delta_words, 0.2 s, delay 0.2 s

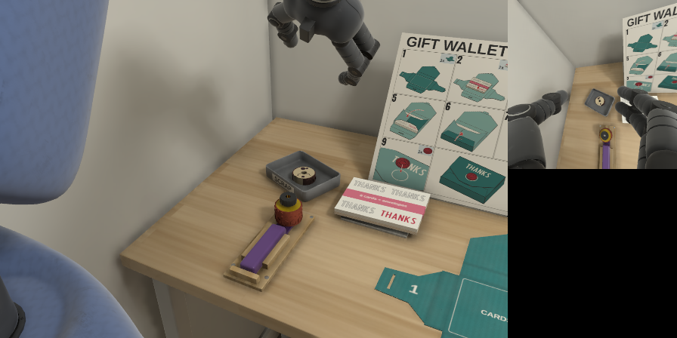R 90 253 735, 7 71 70, 83 35 -44, 85, tips 0 -54 176, 15 53 178, -15 53 178. Camera 553, -3 53 85, 100 6 0

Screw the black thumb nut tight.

done
